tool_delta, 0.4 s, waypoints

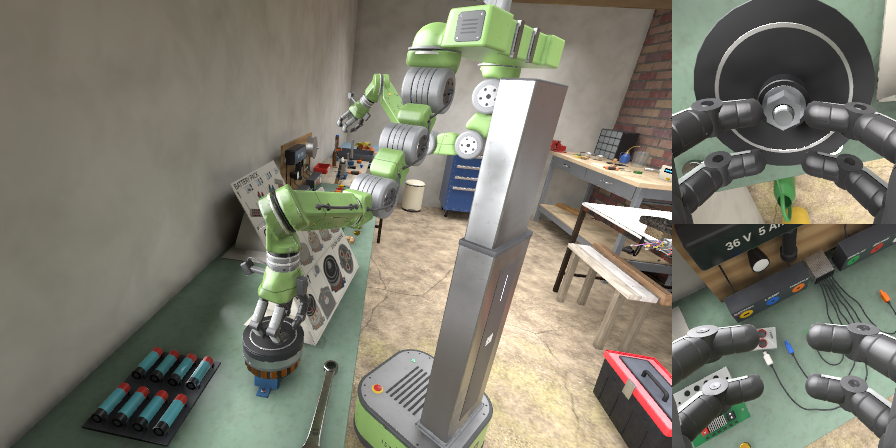R 53 165 1611, -50 78 37, 59 -1 81, 27, tips 18 -21 131, 18 21 130, -18 21 131, -18 -22 131. L -73 454 564, 0 100 0, 43 0 90, 23, tips 18 19 130, 18 -20 131, -18 -19 131, -18 20 131. Base. Camera 564, 3 36 93, 100 -8 0

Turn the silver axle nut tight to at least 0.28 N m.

R500500500500500500500i500500500m500500499r500500500 L500499500500500500491t500496500i500504500m500508500r500492500 B500500500
